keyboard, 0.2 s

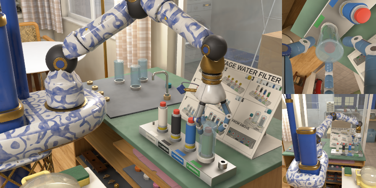R 206 497 932, 0 100 1, 73 -1 68, 60, tips 0 -38 147, 32 19 146, -33 19 147. Base. Camera 659, 0 38 92, 100 1 0

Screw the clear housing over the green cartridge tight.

> q25 x1
